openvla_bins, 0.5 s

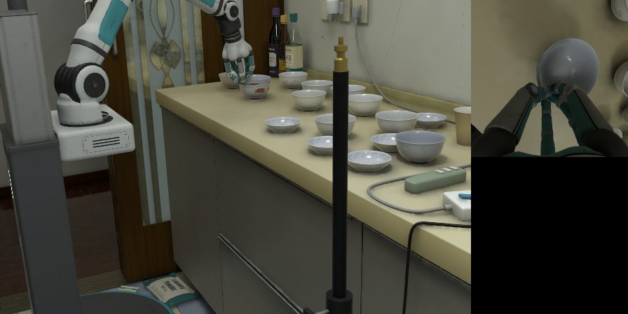R 31 -278 2089, 25 83 49, 64 24 -73, 1, tips 0 -2 144, 10 2 146, 0 8 146, -14 8 143, -13 -4 143. Base. Camera 695, -5 -95 -30

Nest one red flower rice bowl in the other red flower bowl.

128 128 128 128 128 128 42 128 109 134 145 122 138 140 143 137 122 141 137 115 124 136 128 128 128
